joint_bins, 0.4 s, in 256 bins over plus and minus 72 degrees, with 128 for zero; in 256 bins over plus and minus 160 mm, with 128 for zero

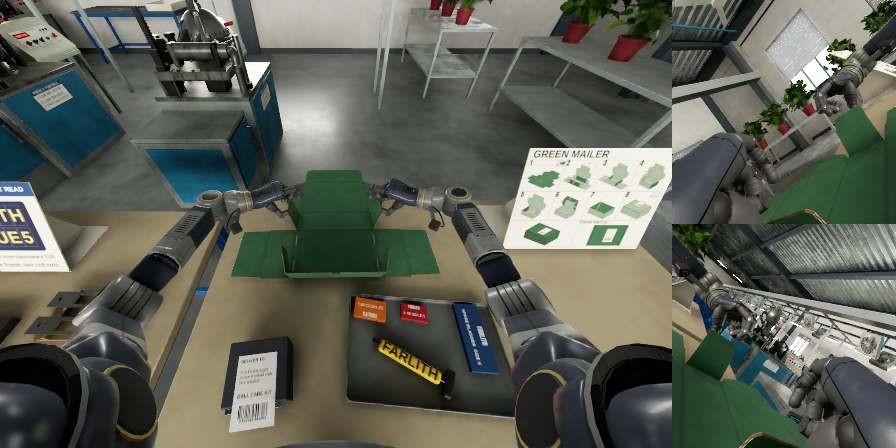R joints 34 52 -52 44 120 -69 -93, 629 -123 857, 24 64 -73, 25 68 69, 29, tips 17 16 107, 16 77 108, 6 43 74, -10 40 66, -22 39 59. L joints 42 56 -72 50 137 -60 -95, 624 131 857, 27 -63 -73, -29 67 -69, 30, tips 19 -15 107, 16 -78 107, 7 -43 74, -10 -40 66, -21 -39 60. Torso joints 519. Base. Head 0 50. Camera 110 0 1376, 64 0 -77, 0 -100 0

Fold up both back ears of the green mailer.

123 124 126 133 127 137 130 55 127 134 127 128 125 127 128 128 126 128 128 126 128 128 127 122 124 128 132 124 137 130 57 126 122 127 129 131 128 128 128 126 128 128 126 128 128 126 128 128 128 128 128 128
